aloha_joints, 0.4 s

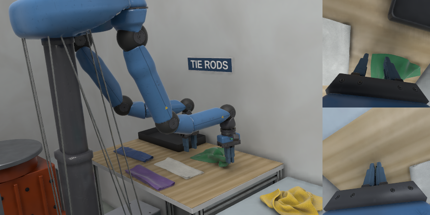R joints 5 13 79 0 -91 -80, 513 -255 912, 0 0 -100, -96 27 0, 7. L joints -25 20 68 -1 -88 -63, 515 15 914, 2 1 -100, 100 3 2, 45. Torso joints 846. Base. Camera -686 -1379 1544, 58 78 -22, 79 -61 -9
[-0.440, 0.353, 1.193, -0.018, -1.535, -1.095, 0.48, 0.091, 0.221, 1.378, 0.001, -1.596, -1.390, 0.08, 0.846, 0.000, 0.000, 0.000]

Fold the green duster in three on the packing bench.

[-0.462, 0.406, 1.008, -0.017, -1.399, -1.072, 0.48, 0.092, 0.221, 1.378, 0.002, -1.595, -1.390, 0.05, 0.846, 0.000, 0.000, 0.000]
